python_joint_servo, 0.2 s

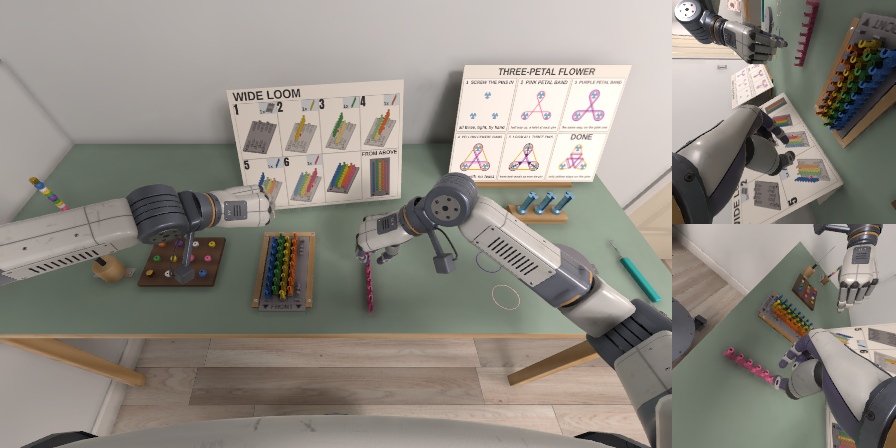R joints 35 37 -47 111 70 -72 -39, 450 -79 80, 8 -1 -100, 3 100 -1, 5, tips 15 33 124, 16 61 125, 6 44 74, -10 40 66, -22 39 60. L joints 62 63 -85 119 46 -26 -32, 538 164 137, 72 2 -69, -1 100 2, 5, tips 15 -33 124, 15 -61 125, 7 -44 75, -10 -40 65, -21 -39 60. Torso joints 709. Base. Head 0 53. Camera 125 1 633, 60 0 -80, 0 -100 0
right.servo_j([0.607, 0.652, -0.827, 1.935, 1.220, -1.261, -0.675])
right.gripper.move(0.005)
right.move_thumb(0.015, 0.033, 0.124)
right.move_index(0.016, 0.061, 0.125)
right.move_middle(0.006, 0.044, 0.074)
right.move_ring(-0.010, 0.040, 0.066)
right.move_little(-0.022, 0.039, 0.060)
left.servo_j([1.089, 1.100, -1.482, 2.081, 0.795, -0.455, -0.567])
left.gripper.move(0.005)
left.move_thumb(0.015, -0.033, 0.124)
left.move_index(0.015, -0.061, 0.125)
left.move_middle(0.007, -0.044, 0.075)
left.move_ring(-0.010, -0.040, 0.065)
left.move_little(-0.021, -0.039, 0.060)
torso.move(0.709)
base.move(0.000, 0.000, 0.000)
head.move(0.000, 0.921)

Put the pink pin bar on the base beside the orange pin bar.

right.servo_j([0.586, 0.636, -0.845, 1.897, 1.214, -1.238, -0.708])
right.move_thumb(0.015, 0.032, 0.124)
right.move_index(0.015, 0.061, 0.126)
right.move_little(-0.021, 0.039, 0.059)
left.servo_j([1.016, 1.111, -1.430, 2.080, 0.656, -0.385, -0.525])
left.move_thumb(0.014, -0.033, 0.124)
left.move_little(-0.021, -0.039, 0.059)
